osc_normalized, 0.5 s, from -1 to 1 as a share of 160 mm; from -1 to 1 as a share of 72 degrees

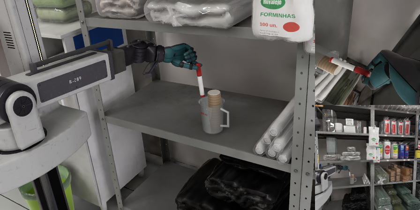R 279 646 897, 94 7 -34, -7 100 0, 1, tips 15 33 122, 16 62 122, 6 35 81, -9 30 73, -18 31 65. Camera 978 -491 1400, -56 70 -44, 81 58 -11

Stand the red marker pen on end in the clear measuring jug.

[0.082, 0.027, -0.005, 0.008, 0.034, 0.004, 1.00, 0.006, 0.056, -0.019, 0.008, -0.051, -0.015, 0.000, -0.004, -0.023, -0.004, -0.001, -0.012, 0.003, 0.000, -0.025]
